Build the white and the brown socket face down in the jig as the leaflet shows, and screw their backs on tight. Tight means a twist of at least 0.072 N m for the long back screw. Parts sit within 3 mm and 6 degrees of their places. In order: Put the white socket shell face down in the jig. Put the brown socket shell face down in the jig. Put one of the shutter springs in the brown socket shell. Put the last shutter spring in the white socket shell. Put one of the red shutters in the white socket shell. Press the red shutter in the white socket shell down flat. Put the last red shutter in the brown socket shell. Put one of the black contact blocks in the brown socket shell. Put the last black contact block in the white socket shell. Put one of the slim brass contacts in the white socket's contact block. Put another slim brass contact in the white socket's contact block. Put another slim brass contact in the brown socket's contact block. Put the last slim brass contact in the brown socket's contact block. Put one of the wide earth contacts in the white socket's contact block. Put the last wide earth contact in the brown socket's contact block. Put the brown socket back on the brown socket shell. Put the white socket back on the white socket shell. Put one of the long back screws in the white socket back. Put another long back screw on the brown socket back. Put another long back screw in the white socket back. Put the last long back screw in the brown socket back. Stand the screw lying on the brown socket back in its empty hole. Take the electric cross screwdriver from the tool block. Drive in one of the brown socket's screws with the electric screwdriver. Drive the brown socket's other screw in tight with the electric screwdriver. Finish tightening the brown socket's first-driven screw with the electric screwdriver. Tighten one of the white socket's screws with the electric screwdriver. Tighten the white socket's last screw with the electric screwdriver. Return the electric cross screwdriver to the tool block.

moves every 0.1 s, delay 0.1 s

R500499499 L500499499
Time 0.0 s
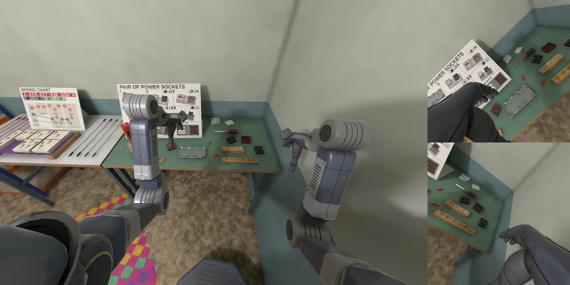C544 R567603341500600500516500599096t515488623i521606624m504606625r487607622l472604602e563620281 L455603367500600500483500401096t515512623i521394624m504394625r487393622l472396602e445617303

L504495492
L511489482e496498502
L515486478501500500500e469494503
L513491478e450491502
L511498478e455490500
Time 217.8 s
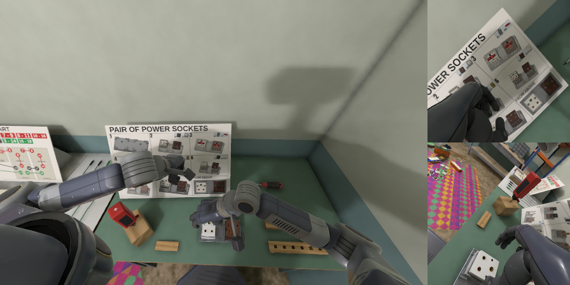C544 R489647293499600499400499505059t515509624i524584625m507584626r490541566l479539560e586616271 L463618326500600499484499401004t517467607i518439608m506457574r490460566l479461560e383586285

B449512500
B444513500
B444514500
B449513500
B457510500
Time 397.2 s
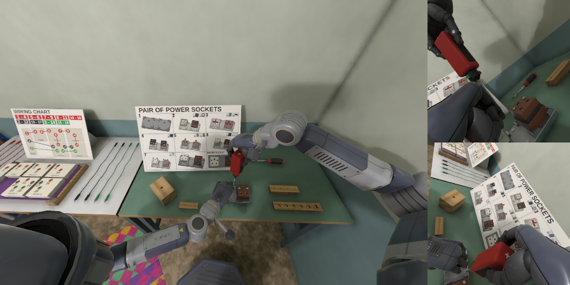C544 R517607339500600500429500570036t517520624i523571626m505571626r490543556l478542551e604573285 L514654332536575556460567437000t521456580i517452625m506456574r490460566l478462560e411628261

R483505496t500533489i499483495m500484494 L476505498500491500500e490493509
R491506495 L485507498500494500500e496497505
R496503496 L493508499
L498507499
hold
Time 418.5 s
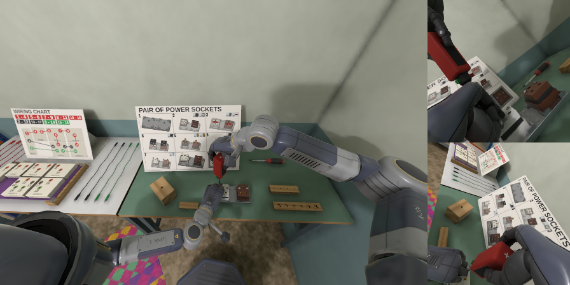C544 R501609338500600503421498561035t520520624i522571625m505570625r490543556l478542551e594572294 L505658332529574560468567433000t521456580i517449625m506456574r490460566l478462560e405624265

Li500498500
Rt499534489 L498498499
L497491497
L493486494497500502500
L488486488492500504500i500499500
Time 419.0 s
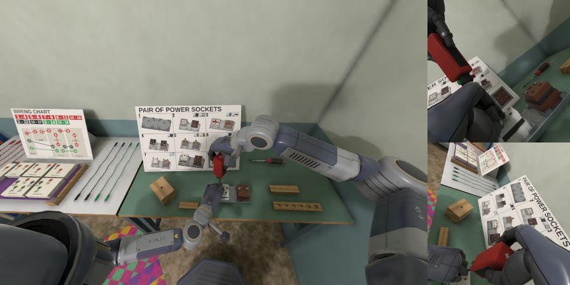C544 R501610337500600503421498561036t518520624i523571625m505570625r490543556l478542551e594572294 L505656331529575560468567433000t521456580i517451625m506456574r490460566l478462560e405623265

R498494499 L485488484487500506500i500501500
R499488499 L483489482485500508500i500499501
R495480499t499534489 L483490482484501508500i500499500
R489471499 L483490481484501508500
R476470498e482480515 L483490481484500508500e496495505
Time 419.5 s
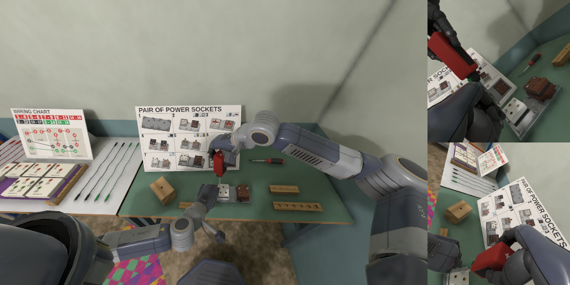C544 R501605338500600503421498561036t517520624i523571625m505570625r490543556l478542551e593570295 L497650323520589541461545420000t521456580i518453624m506456574r490460566l478462560e398618267

R461478498500501500500e470480520 L483491481484500508500e499498504
R451487498500503500500e461484523 L483492482484501507500i499498501
R447492498500503500500e456489521 L484493483485501507500e500500505
R447495498500502500500e454491517 L488494486488500506500e506504505
R447497497500502500500e452494514 Li500499500
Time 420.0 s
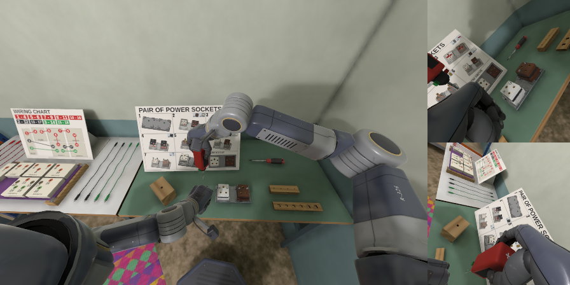C544 R481595337500600503423499563036t514520624i523571625m505571625r490543556l478542551e576560305 L488646312507599513456514411000t521456580i517453624m506456574r490460566l478462560e396615269

R448498497501503500500e453494510
R448499498501503500500e453494506
R447501498e451497503 Li500501500e501500501
R447503498500502500500e451499499
R451507498e454502496 Li500500501e500498500
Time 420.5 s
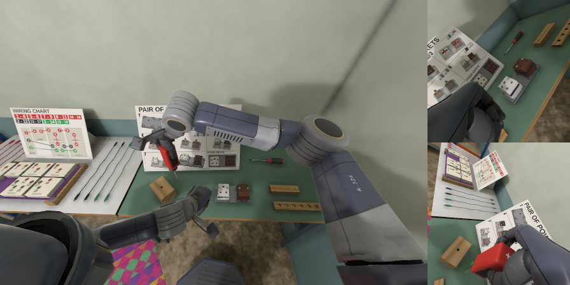C544 R452594336501600502425499566036t514520624i523571625m505571626r490543556l478542551e548556310 L487645310504600508456509411000t521456580i517452624m506456574r490460566l478462560e397616270

R458514498501502501500e460508495
R471521499501502501500e474511496
R486526499t504533490i499484496m500483494e489513498 Le500501500
R496521499
R500511499
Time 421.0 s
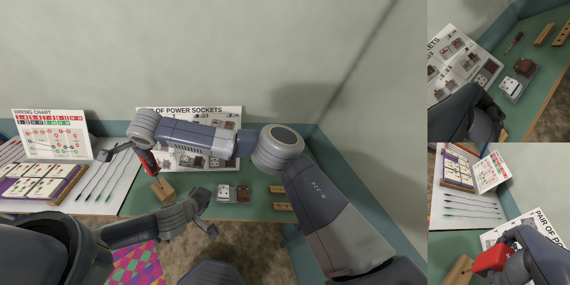C544 R434604336500600502427499569036t514520624i523571625m505571626r490543556l478542551e531560308 L487646311504600508456509411000t521456580i518453624m506456574r490460566l478462560e397616270

hold
hold
hold
R499499499
hold
L499501498
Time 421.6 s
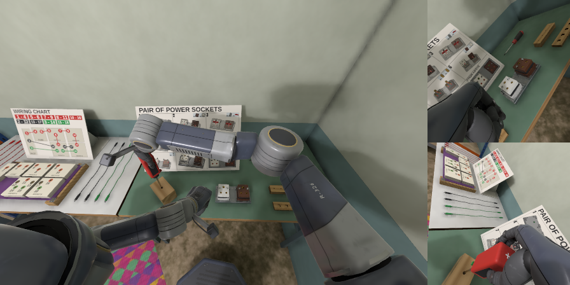C544 R434607336500600503427498569036t515520624i524571625m506571626r490543556l478542551e531561308 L487645310504600508456509411000t521456580i518453624m506456574r490460566l478462560e397616270

hold
hold
hold
R500502500
R501506500
R500508500
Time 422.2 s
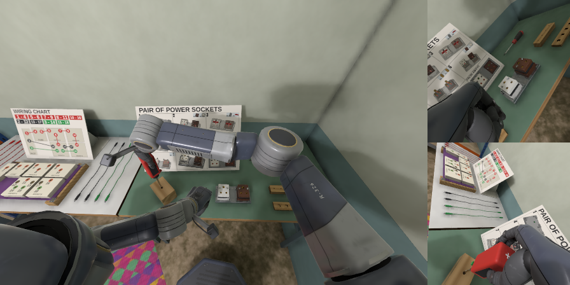C544 R434607336500600503427498569036t515520624i524571625m506571626r490543556l478542551e531562308 L487645310504600508456509411000t521456580i518453624m506456574r490460566l478462560e397616270

R499507499
R499504499
L499500499
hold
R499499498
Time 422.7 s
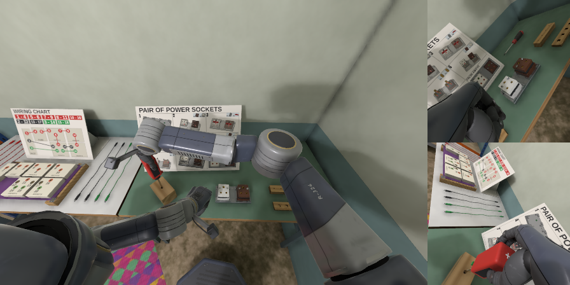C544 R434610336500600503427498569036t515520624i524571625m506571626r490543556l478542551e531564308 L487645310504600508456509411000t521456580i518453624m506456574r490460566l478462560e397616270

hold
hold
hold
R500499498
hold
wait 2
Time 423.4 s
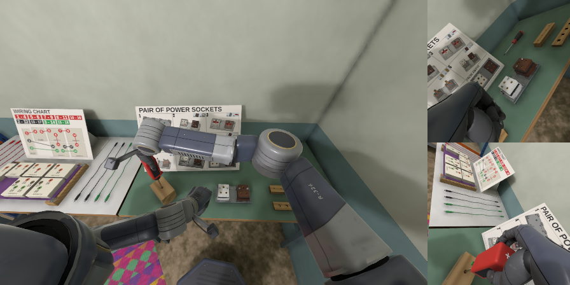C544 R434610336500600503427498569036t515520624i524571625m506571626r490543556l478542551e531564308 L487645310504600508456509411000t521456580i518453624m506456574r490460566l478462560e397616270

R499508499
R499518499
R499523499e501511499
R499522499e500509499 Le501501501
R499522498e501511499
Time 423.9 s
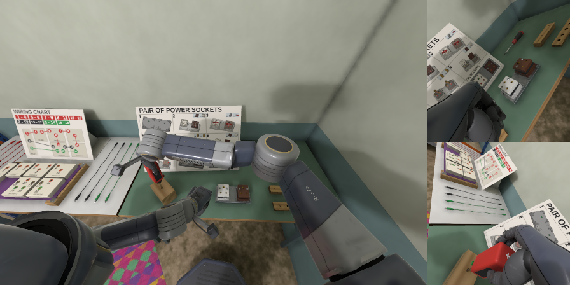C544 R434619336500600502427498569036t515520624i524571625m506571626r490543556l478542551e531568308 L487646310504600508456509411000t521456580i518453624m506456574r490460566l478462560e397616270

R499519498e500511499
R499510499e500506499
Re500502500
Rt504534489m500483493
hold
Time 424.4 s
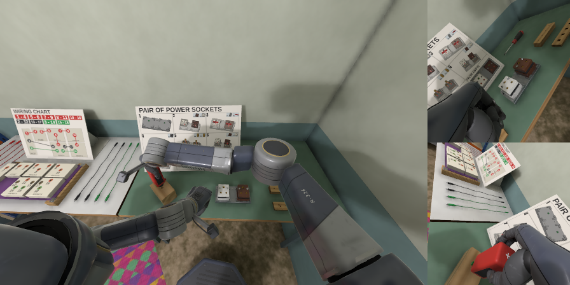C544 R434625336500600503427498569036t515520624i524571625m506571626r490543556l478542551e531570307 L487645310504600508456509411000t521456580i518453624m506456574r490460566l478462560e397615270

R499500499t503526493i498487497m500487495
Rt500509499i499496499m500496499
Rt499499500i500501500m499501500
Rt499498500i500502500m499502500
Rt500498500i500503500m500503500
Rt500497500i500504500m500504500
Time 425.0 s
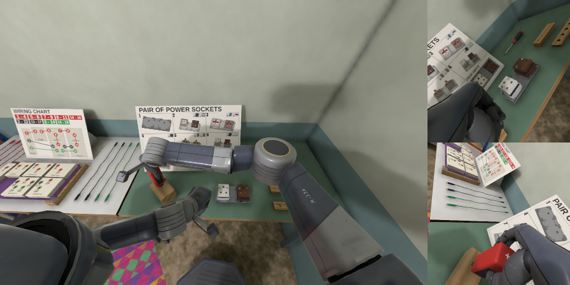C544 R434625336500600503427498569041t515517625i523573626m505573626r490543556l478542551e531570307 L487645310504600508456509411000t521456580i518453624m506456574r490460566l478462560e397616270

Rt500491500i500511500m500511500r500500503l500499504
Rt500491500i500511500m500511500r500499504l500499503
Rt500494500m501507500r500498507l501498505
Rr500499504l500500503
R499498499r500501503l500500503
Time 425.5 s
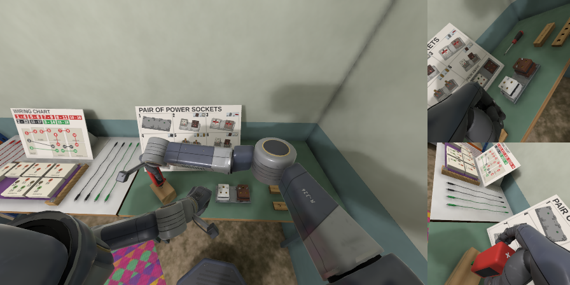C544 R434625336500600503427498569062t515508625i523585626m506585626r490541562l479540555e531570307 L487645310504600508456509411000t521456580i518453624m506456574r490460566l478462560e397616270

R499488499r500500502l500500502
R499476499t500501500r500499503
R499468499l500500501
R501466496l500500501e502481502
R508469484 Le501500500
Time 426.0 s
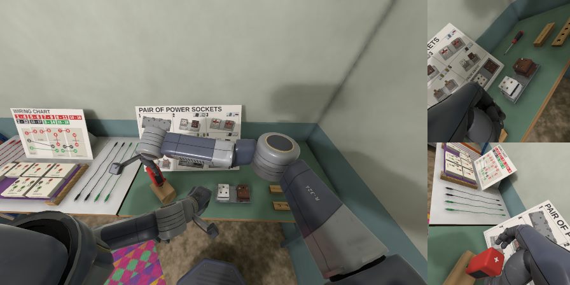C544 R434614336500600503427498569062t515508625i523585626m506585626r490540566l478540558e531566308 L487645310504600508456509411000t521456580i518453624m506456574r490460566l478462560e397616270

R516474472
R523482462
R525490457l501499501
R522496462
R517499471
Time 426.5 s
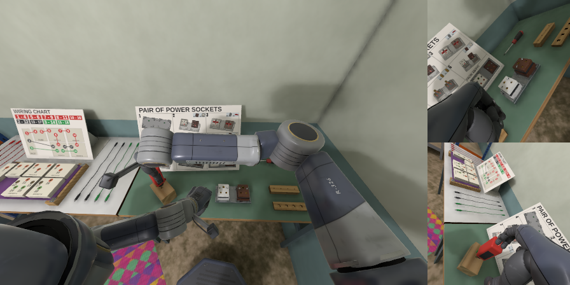C544 R445603319499600503427497569062t515508625i523585626m506585626r490540566l479539559e541559310 L487645310504600508456509411000t521456580i518453624m506456574r490460566l478462560e397616270

R508500484
R501500494
hold
hold
hold
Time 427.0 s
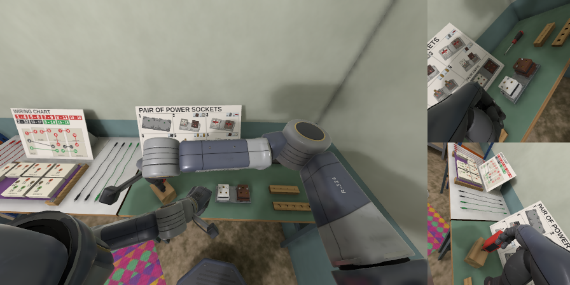C544 R449603313500600503427498569062t515508625i523585626m506585626r490540566l479539560e544559310 L487645311504600508456509411000t521456580i518453624m506456574r490460566l478462560e397616270

hold
hold
hold
hold
hold
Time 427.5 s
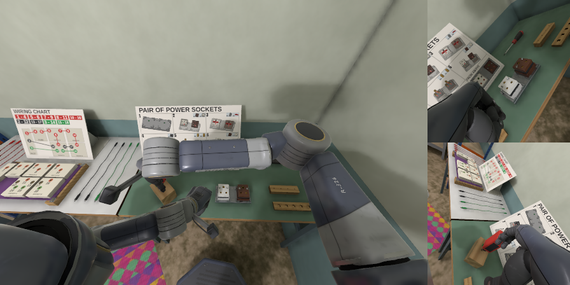C544 R448603313500600502427498569062t515508625i523585626m506585626r490540566l479539560e544559310 L487645310504600508456509411000t521456580i518453624m506456574r490460566l478462560e397616270

hold
hold
hold
hold
hold
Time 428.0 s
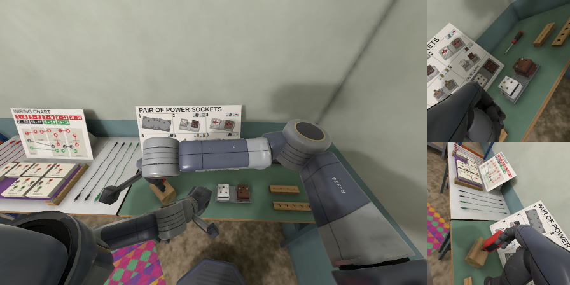C544 R448603313500600502427498569062t515508625i523585626m506585626r490540566l479539560e544559310 L487645310504600508456509411000t521456580i518453624m506456574r490460566l478462560e397616270

done
